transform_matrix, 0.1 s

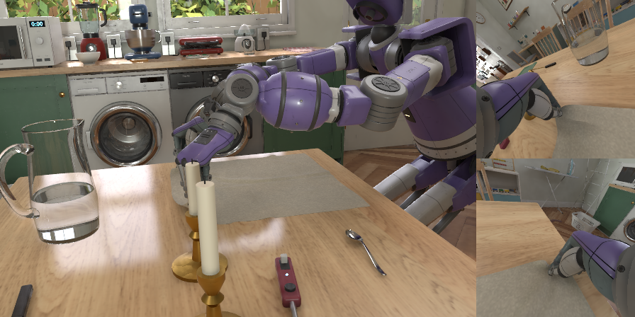R 744 77 16, 25 27 -93, 76 -65 1, 0, tips 16 38 126, 17 51 125, 7 44 68, -10 40 61. L 740 426 56, 10 8 -99, -78 -61 -13, 0, tips 15 -39 125, 16 -52 126, 7 -45 63, -10 -43 56. Camera 795 1202 375, -17 -94 -30, -98 19 -4
right matrix: 0.605 0.756 0.249 0.744 0.704 -0.654 0.275 0.077 0.371 0.009 -0.929 0.016; gripper: 0.000; thumb: 0.016 0.038 0.126; index: 0.017 0.051 0.125; middle: 0.007 0.044 0.068; ring: -0.010 0.040 0.061
left matrix: 0.617 -0.781 0.102 0.740 -0.787 -0.612 0.075 0.426 0.004 -0.127 -0.992 0.056; gripper: 0.000; thumb: 0.015 -0.039 0.125; index: 0.016 -0.052 0.126; middle: 0.007 -0.045 0.063; ring: -0.010 -0.043 0.056

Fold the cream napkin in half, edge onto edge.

right matrix: 0.566 0.795 0.219 0.738 0.750 -0.607 0.263 0.077 0.342 0.015 -0.940 0.031; thumb: 0.016 0.052 0.122; index: 0.019 0.039 0.121; middle: 0.007 0.044 0.066; ring: -0.010 0.041 0.058
left matrix: 0.617 -0.781 0.102 0.741 -0.787 -0.612 0.075 0.426 0.004 -0.126 -0.992 0.055; thumb: 0.016 -0.051 0.121; index: 0.018 -0.042 0.123
